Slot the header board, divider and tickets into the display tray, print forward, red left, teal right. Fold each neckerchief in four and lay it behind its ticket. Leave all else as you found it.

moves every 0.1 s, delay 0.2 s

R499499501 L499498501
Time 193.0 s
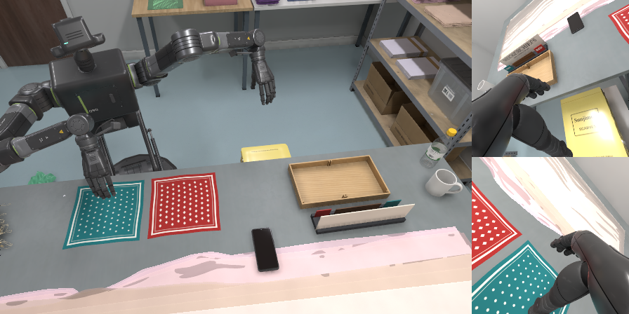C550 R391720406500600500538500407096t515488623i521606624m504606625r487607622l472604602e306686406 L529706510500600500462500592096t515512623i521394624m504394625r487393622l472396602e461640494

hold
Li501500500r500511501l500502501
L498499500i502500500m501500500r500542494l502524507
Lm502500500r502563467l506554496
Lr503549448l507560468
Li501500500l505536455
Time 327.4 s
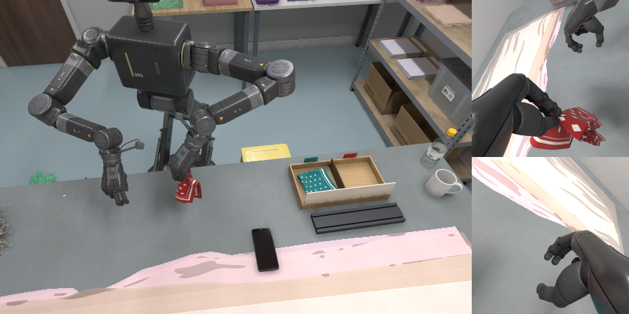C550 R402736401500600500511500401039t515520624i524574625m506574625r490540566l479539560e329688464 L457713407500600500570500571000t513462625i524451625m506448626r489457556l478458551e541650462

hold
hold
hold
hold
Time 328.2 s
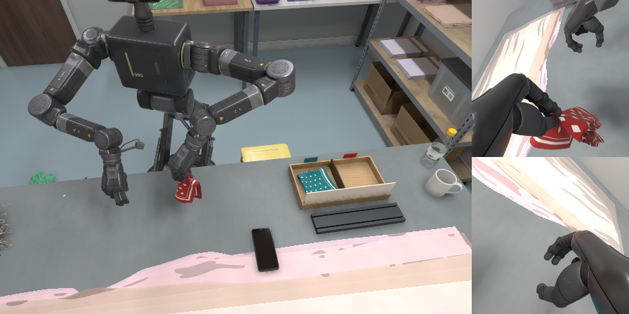C550 R402736401500600500511500401039t515520624i524574625m506574625r490540566l479539560e329688465 L456713407500600500570500571000t513462625i524451625m506448626r489457556l478458551e541650462

hold
hold
hold
hold
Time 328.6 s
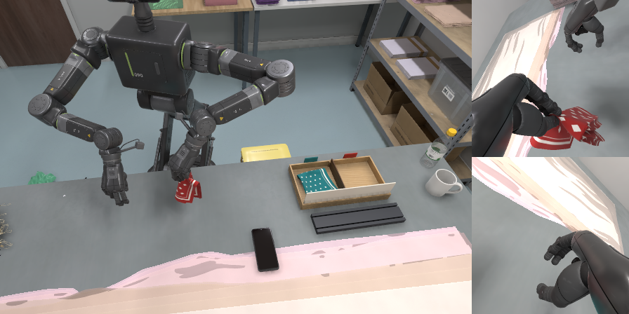C550 R402736401500600500511500401039t515520624i524574625m506574625r490540566l479539560e329688465 L456713407500600500570500571000t513462625i524451625m506448626r489457556l478458551e541650462

hold
hold
hold
B496497498
B488492494
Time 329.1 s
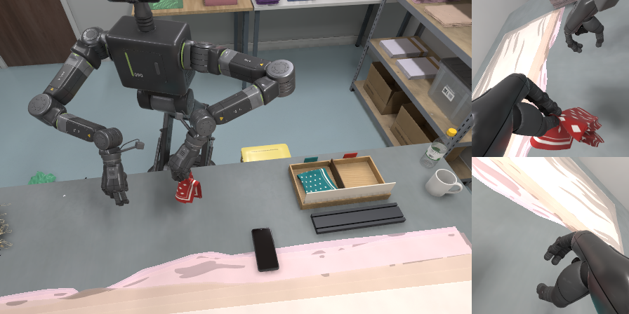C550 R402736401500600500511500401039t515520624i524574625m506574625r490540566l479539560e329688465 L456713407500600500570500571000t513462625i524451625m506448626r489457556l478458551e541650462

B477486489
B466479485
B457473481
B450469478
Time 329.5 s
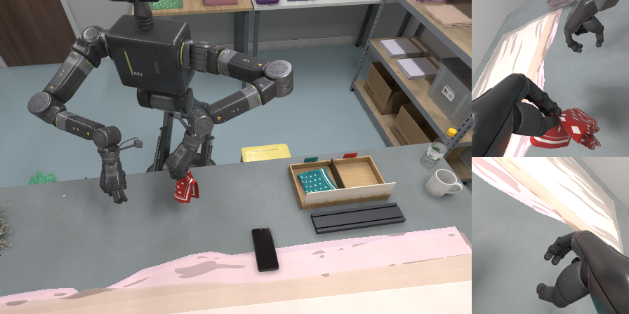C550 R398736406500600500510500400039t515520624i524574625m506574625r490540566l479539560e326688471 L453714411500600501571500570000t513462625i524451625m506448626r489457556l478458551e539650465

B445467475
B442465473
B441464473
B443465474
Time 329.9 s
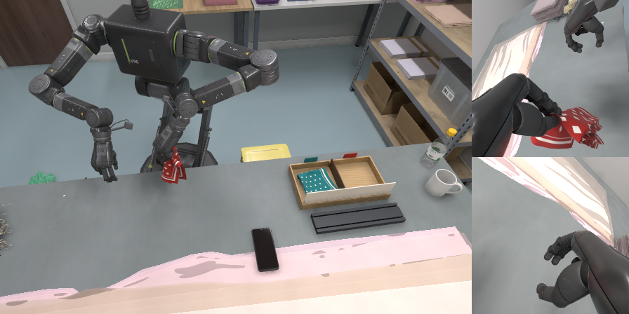C550 R381736434500600500502500400039t515520624i524574625m506574625r490540566l479539560e313688507 L437713435500600500576500565000t513462625i524451625m506448626r489457556l478458551e524650484

B446467476
B452471478
B460476481
B469481485
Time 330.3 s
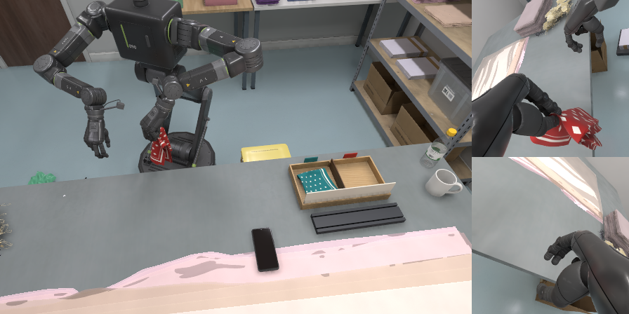C550 R368736460500600500496500400039t515520624i524574625m506574625r490540566l479539560e306688533 L423713457500600500580500560000t513462625i524451625m506448626r489457556l478458551e515650498

B479487491
B489493496
B496500498
B496504497
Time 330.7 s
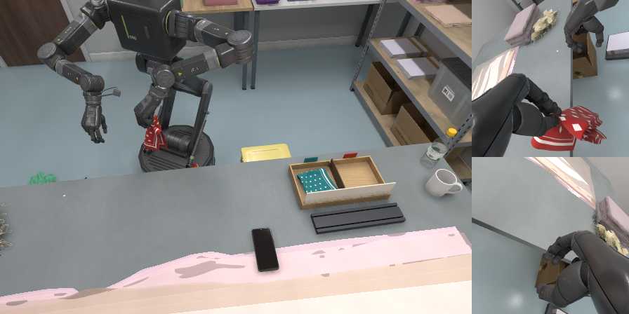C550 R360735478500600499491499400039t515520624i524574625m506574625r490540566l479539560e301688554 L415713474500600500583500556000t513462625i524451625m506448626r489457556l478458551e509650510

B492507494
B486510492
B481514489
B477517487
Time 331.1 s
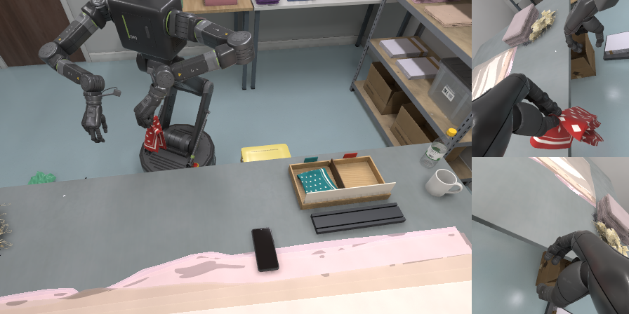C550 R361736479500600500490500400039t515520624i524574625m506574625r490540566l479539560e304688557 L416714473500600501583500555000t513462625i524451625m506448626r489457556l478458551e511651510

B474520484
B470523482
B466526480
B462529478
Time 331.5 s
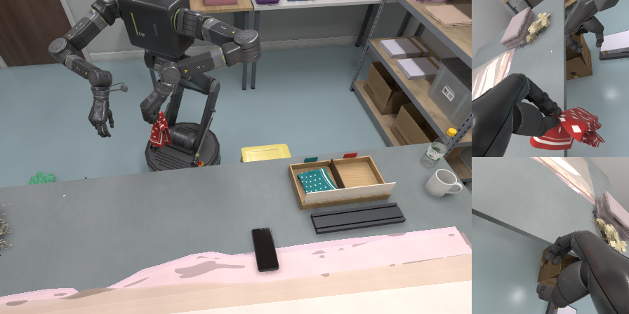C550 R367736487500600500486500401039t515520624i524574625m506574625r490540566l479539560e314688568 L422713480500600500585500552000t513462625i524451625m506448626r489457556l478458551e519651512

B459532475
B456534474
B453536472
B450539470
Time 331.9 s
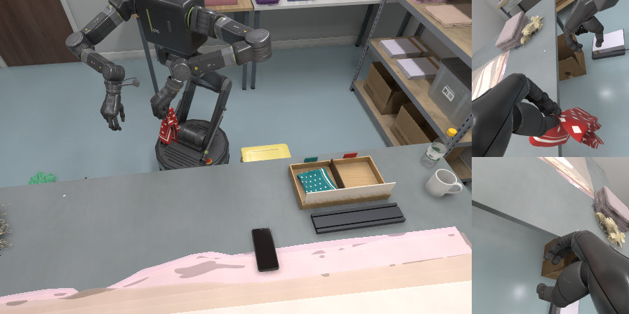C550 R378736499500600500480500402039t515520624i524574625m506574625r490540566l479539560e331688583 L432713488500600500589500546000t513462625i524451625m506448626r489457556l478458551e532651514

B448541468
B446543467
B444544466
B441546465
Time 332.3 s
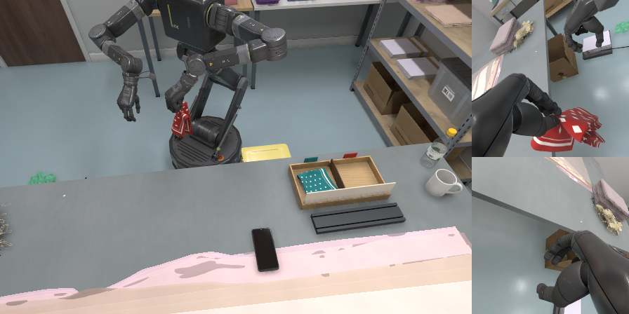C550 R391736511500600500473500404039t515520624i524574625m506574625r490540566l479539560e348688597 L444713496500600500592500540000t513462625i524451625m506448626r489457556l478458551e543651515

B440547464
B439548463
B439548463
B438549463
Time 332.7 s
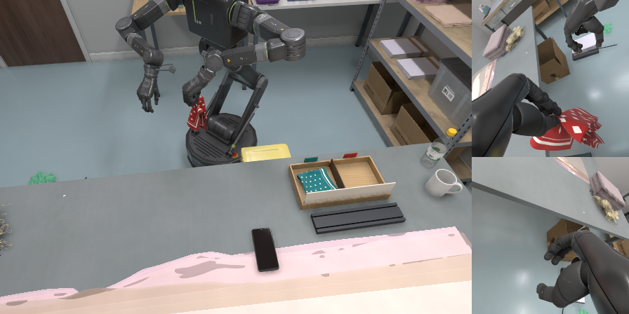C550 R412736529500600500462500408039t515520624i524574625m506574625r490540566l479539560e383688621 L463713508500600500596500529000t513462625i524451625m506448626r489457556l478458551e566651514

B438549463
B438549463
B438549462
B439548463
